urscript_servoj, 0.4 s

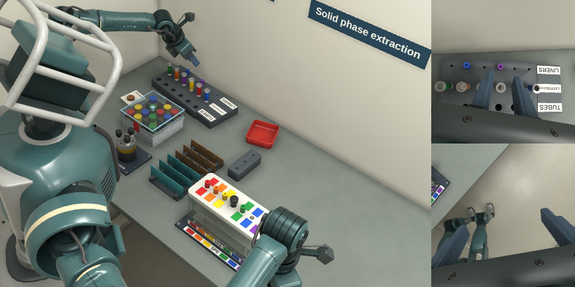R joints 102 77 -81 110 -80 108 -145, 381 -380 276, 0 0 -100, 0 -100 0, 110. L joints 106 81 -117 79 -94 48 16, 522 594 153, 53 13 -84, 25 -97 0, 28. Torso joints 443. Base. Camera 59 -855 1188, 27 68 -68, 95 -32 6
servoj([1.7770, 1.3439, -1.4200, 1.9246, -1.4038, 1.8832, -2.5316]) # right
rq_move(0) # right
servoj([1.8574, 1.4072, -2.0440, 1.3777, -1.6359, 0.8310, 0.2758]) # left
rq_move(190) # left
set_torso([0.443])
set_base([0.000, 0.000, 0.0000])

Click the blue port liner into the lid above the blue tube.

servoj([1.7764, 1.3431, -1.4206, 1.9250, -1.4044, 1.8825, -2.5306]) # right
servoj([1.7387, 1.2867, -2.1093, 1.0435, -1.4308, 0.6993, 0.1825]) # left
